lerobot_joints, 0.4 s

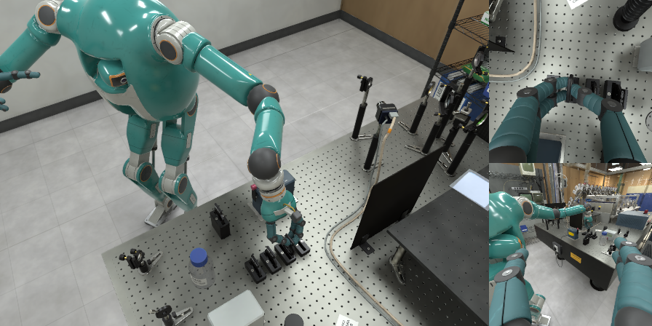R joints 52 44 -6 111 127 -74 42, 397 -62 328, -24 96 -11, 97 24 4, 126, tips 0 -75 146, 12 74 147, -12 74 147. L joints 20 73 19 72 -131 88 -52, 408 746 95, 13 36 -93, 85 -52 -8, 0, tips 0 7 144, 12 -9 145, -12 -9 145. Torso joints 437. Camera 893 867 901, -62 -30 -73, -42 91 -3
{"right_j1.pos": 52.3, "right_j2.pos": 44.5, "right_j3.pos": -5.5, "right_j4.pos": 111.3, "right_j5.pos": 127.0, "right_j6.pos": -74.0, "right_j7.pos": 42.5, "right_grip.pos": 100, "right_thumb_x.pos": 0.0, "right_thumb_y.pos": -74.9, "right_thumb_z.pos": 145.6, "right_index_x.pos": 11.5, "right_index_y.pos": 73.6, "right_index_z.pos": 146.7, "right_middle_x.pos": -11.5, "right_middle_y.pos": 73.6, "right_middle_z.pos": 146.7, "left_j1.pos": 20.3, "left_j2.pos": 73.4, "left_j3.pos": 18.7, "left_j4.pos": 71.8, "left_j5.pos": -130.7, "left_j6.pos": 88.2, "left_j7.pos": -51.6, "left_grip.pos": 0, "left_thumb_x.pos": 0.0, "left_thumb_y.pos": 6.6, "left_thumb_z.pos": 143.8, "left_index_x.pos": 11.5, "left_index_y.pos": -9.3, "left_index_z.pos": 145.4, "left_middle_x.pos": -11.5, "left_middle_y.pos": -9.3, "left_middle_z.pos": 145.5, "t1.pos": 437.4}

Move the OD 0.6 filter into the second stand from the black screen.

{"right_j1.pos": 52.5, "right_j2.pos": 44.5, "right_j3.pos": -5.5, "right_j4.pos": 111.4, "right_j5.pos": 127.0, "right_j6.pos": -74.0, "right_j7.pos": 42.6, "right_grip.pos": 100, "right_thumb_x.pos": 0.0, "right_thumb_y.pos": -74.9, "right_thumb_z.pos": 145.6, "right_index_x.pos": 11.5, "right_index_y.pos": 73.6, "right_index_z.pos": 146.8, "right_middle_x.pos": -11.5, "right_middle_y.pos": 73.6, "right_middle_z.pos": 146.8, "left_j1.pos": 18.6, "left_j2.pos": 71.5, "left_j3.pos": 19.5, "left_j4.pos": 75.0, "left_j5.pos": -132.5, "left_j6.pos": 88.9, "left_j7.pos": -49.9, "left_grip.pos": 0, "left_thumb_x.pos": 0.0, "left_thumb_y.pos": -18.2, "left_thumb_z.pos": 127.8, "left_index_x.pos": 11.5, "left_index_y.pos": 11.9, "left_index_z.pos": 134.5, "left_middle_x.pos": -11.5, "left_middle_y.pos": 11.9, "left_middle_z.pos": 134.5, "t1.pos": 436.6}
